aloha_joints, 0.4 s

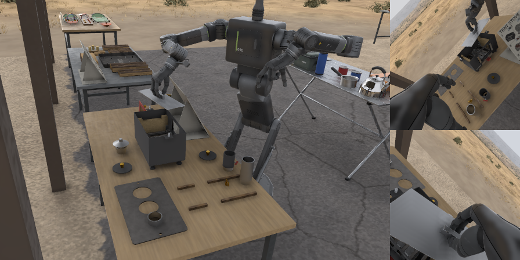R joints 75 32 -77 88 41 -82 72, 595 -169 301, 3 -1 -100, 96 -29 3, 7, tips 14 36 124, 23 58 125, 5 58 125, -10 43 56, -22 42 51. L joints -64 106 77 99 112 -65 -22, 454 338 445, 0 0 -100, -70 71 0, 96, tips 15 12 123, 24 -105 124, 6 -106 125, -10 -40 67, -22 -39 60. Torso joints 381. Base. Camera 1707 863 883, -72 -52 -45, -61 79 4
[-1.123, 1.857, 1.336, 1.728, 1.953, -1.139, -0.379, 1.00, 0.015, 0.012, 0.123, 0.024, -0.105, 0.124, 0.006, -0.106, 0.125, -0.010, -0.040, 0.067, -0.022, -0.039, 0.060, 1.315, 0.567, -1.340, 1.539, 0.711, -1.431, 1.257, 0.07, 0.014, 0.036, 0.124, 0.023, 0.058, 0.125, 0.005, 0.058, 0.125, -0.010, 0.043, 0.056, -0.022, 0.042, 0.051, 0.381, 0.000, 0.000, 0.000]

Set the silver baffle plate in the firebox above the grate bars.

[-1.121, 1.855, 1.337, 1.732, 1.952, -1.140, -0.378, 1.00, 0.015, 0.012, 0.123, 0.024, -0.106, 0.124, 0.005, -0.106, 0.125, -0.010, -0.040, 0.067, -0.021, -0.039, 0.060, 1.226, 0.344, -1.412, 1.258, 0.423, -1.403, 1.511, 0.00, 0.015, 0.056, 0.116, 0.021, 0.047, 0.121, 0.005, 0.048, 0.120, -0.010, 0.043, 0.056, -0.021, 0.042, 0.051, 0.381, 0.000, 0.000, 0.000]
